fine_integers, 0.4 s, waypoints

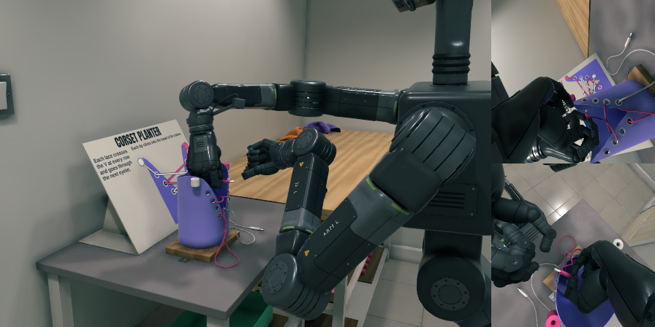R 509 -15 164, -8 -48 -87, -27 85 -45, 0, tips 18 36 106, 19 53 108, 7 44 68, -10 41 60, -22 40 54. L 455 -25 195, 88 24 -40, -27 96 0, 7, tips 18 -31 107, 18 -63 108, 6 -44 74, -10 -40 66, -21 -39 60. Base. Camera 13 965 500, 39 -89 -25, -92 -40 1
50868,-1525,16419,3720,-28866,7285,0,1754,3626,10586,1944,5309,10788,682,4354,6750,-969,4124,6006,-2155,4016,5447,45496,-2548,19501,-2668,19678,1733,734,1760,-3083,10673,1817,-6277,10807,619,-4356,7378,-1020,-3998,6590,-2108,-3894,5982,0,0,0

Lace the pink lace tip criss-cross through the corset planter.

52438,-1107,16760,4766,-29361,7345,0,1774,3794,10545,1923,5092,10684,676,4346,6678,-975,4134,6009,-2125,4012,5454,46072,-3185,19164,-3289,19552,2415,776,1762,-3065,10675,1822,-6264,10796,637,-4371,7322,-1029,-3992,6581,-2097,-3912,5936,54,50,2
